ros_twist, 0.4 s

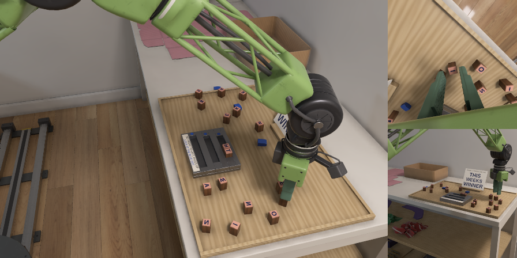R 1010 -214 50, 0 1 -100, -55 -83 0, 28. Camera 725 -653 651, 13 75 -65, 98 -17 -1

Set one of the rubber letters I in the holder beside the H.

twist: {linear: {x: 0.001, y: -0.002, z: -0.003}, angular: {x: 0.00, y: -0.02, z: -0.03}}
gripper: {position: 0.028}
